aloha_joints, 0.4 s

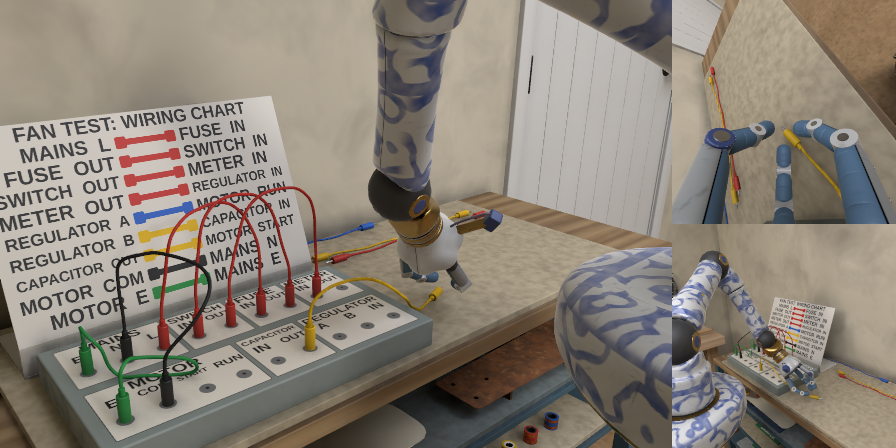R joints -46 57 -29 118 -57 26 -27, 481 -34 66, 26 -67 -69, -23 65 -72, 26, tips 0 -21 146, 18 10 146, -18 10 146. Torso joints 591. Base. Camera -110 663 461, 73 -60 -34, -63 -77 0
[-0.809, 0.996, -0.504, 2.059, -0.991, 0.462, -0.468, 0.18, 0.000, -0.021, 0.146, 0.018, 0.010, 0.146, -0.018, 0.010, 0.146, 0.591, 0.000, 0.000, 0.000]

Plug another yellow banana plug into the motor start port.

[-0.822, 1.026, -0.514, 2.048, -0.979, 0.455, -0.482, 0.18, 0.000, -0.021, 0.146, 0.018, 0.010, 0.146, -0.018, 0.010, 0.146, 0.591, 0.000, 0.000, 0.000]
